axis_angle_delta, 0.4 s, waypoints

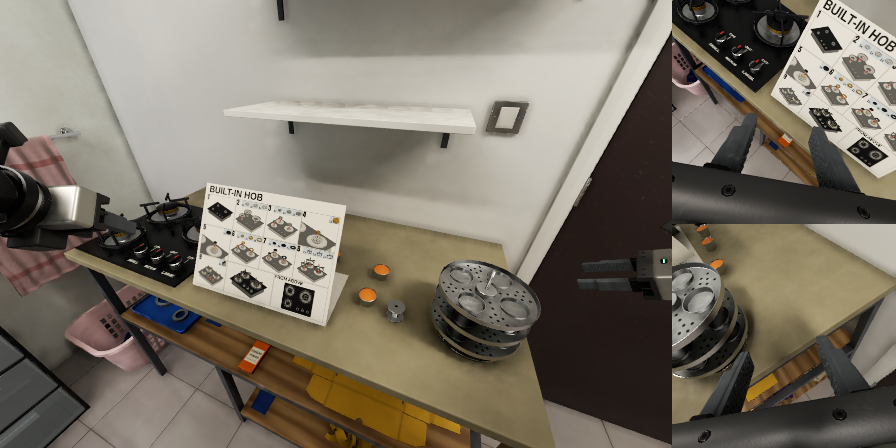R 449 -612 161, 65 47 -60, 59 -81 0, 64. L 507 302 326, 71 1 -71, 0 -100 -1, 53. Base. Camera 129 -13 540, 84 -12 -53, -14 -99 0

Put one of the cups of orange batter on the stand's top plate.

right position: 0.1 0.2 0.0
left position: -0.1 0.2 0.0
base: 0.0 0.0 7.8
